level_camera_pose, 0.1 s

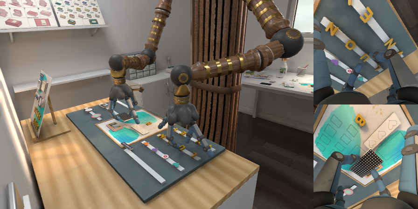R -201 428 969, 0 100 1, -80 1 -61, 54, tips 0 -37 179, 139 0 164, 0 36 179, -135 0 167. L 80 450 709, 0 100 0, 79 0 61, 38, tips 0 28 179, 146 0 157, 0 -29 179, -145 0 158. Base. Camera 505, -2 36 93, 100 6 0
R450607492500600501420501439054t500500500i500500500m500500500r500500500 L520613427500600500579500561038t500500500i500500500m500500500r500500500 B500500500

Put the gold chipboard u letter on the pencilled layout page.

R453607480500600500420500439040t500503499i501500499m500496499r499500499 Li500500501r499500499
